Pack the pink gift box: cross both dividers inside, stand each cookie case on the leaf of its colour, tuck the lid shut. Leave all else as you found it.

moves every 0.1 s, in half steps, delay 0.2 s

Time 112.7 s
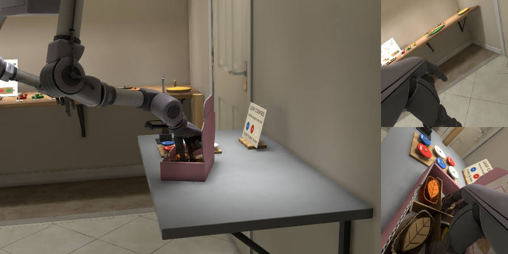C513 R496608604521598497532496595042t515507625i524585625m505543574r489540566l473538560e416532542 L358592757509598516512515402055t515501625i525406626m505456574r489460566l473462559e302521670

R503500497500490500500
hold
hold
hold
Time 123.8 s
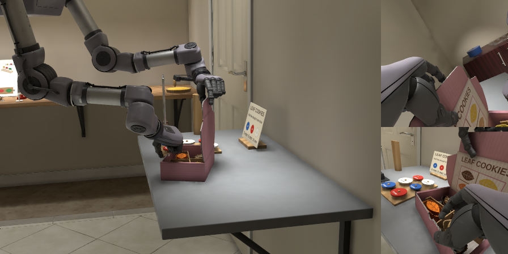C513 R477603603490587548586483549013t515527624i522566626m505543575r489540566l473538560e388538577 L513566609510583445466555576034t515486625i523420625m505456571r489460566l473462560e423529661

R494516497 L479526493492500468500m500502506
L473524496492500456500t499500499m500503508
L472524498490500449500t498500499m500504510
L473526499489500448500m500504511
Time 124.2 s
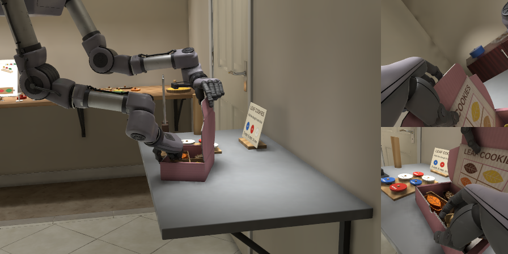C513 R477607603490587548586483549013t515527624i522566626m505543575r489540566l473538560e389538576 L512567609528577442478563574035t516487625i523420625m505454566r489460566l473462560e417532662

L476528499488500449500m500504512
L479530496488502449500m500502511
L482532499489502448500t501500500m500500509
L486534500489500451500t501500501m500498508
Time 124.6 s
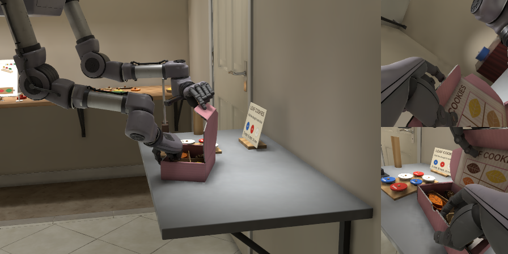C513 R477607603490587548586483549013t515527624i522566626m505543575r489540566l473538560e389538576 L509570609552558438503572570033t514487624i523420625m505458574r489460566l473462560e411535667

L490534502492500468500
L499526501497500489500i500502500
L503500500502502510500m500499502
L504476498505502524500i500505500m500499500
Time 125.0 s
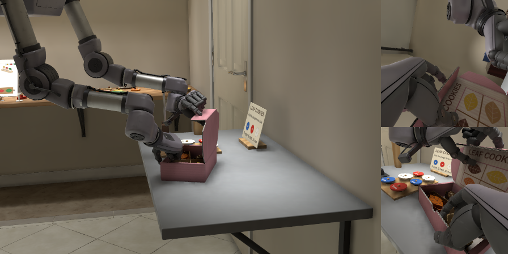C513 R477607603490587548586483549013t515527624i522567626m505543575r489540566l473538560e389538576 L508575609564541435520572566035t515487625i524417625m505456581r489460566l473462560e414534670

Ri500498499 L507468498507500537500m500501496
R500498500 L510472498508498544500i500505500m500501495
R503486500 L506476503508498538500m500501495
R503470497 L496474507506500528500i500500501m500501497
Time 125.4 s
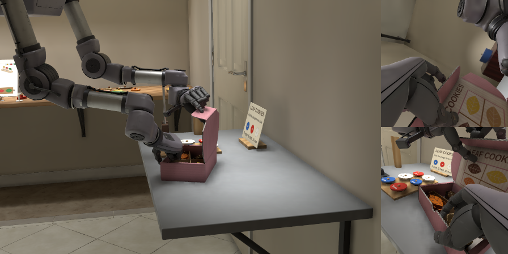C513 R477607603490587548586483549013t515527624i522566625m505543575r489540566l473538560e389538576 L508571609552558437503572569033t515487625i523422625m505456578r489460566l473462560e411535667

R500450489 L485472513503500517500i500498500m500500497
R497436475i500500501 L478470515m500500499
R493428455i500501501 L475470518
R489424439 L476470516
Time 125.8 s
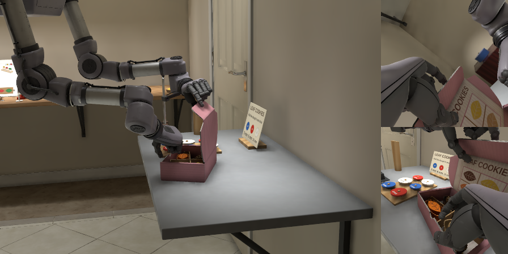C513 R477597600490587548586483549012t515527624i522565625m505543575r489540566l473538560e386538576 L506565611543566439493570571033t515487625i523421626m505456574r489460566l473462560e407536666

R484422432 L478470517
R484430438 L479474516
R491454461 L486482512
hold
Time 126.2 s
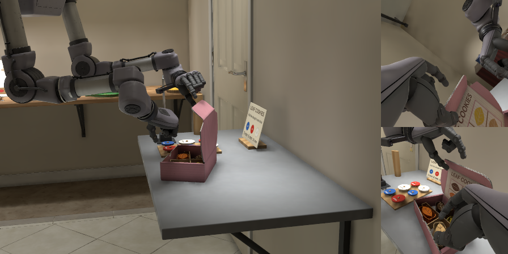C513 R474581588490587548586483549013t515527624i522566626m505543575r489540566l473538560e380540566 L501559615544566439493570571033t515487625i523421626m505456574r489460566l473462560e401538667

hold
hold
R500500500
hold
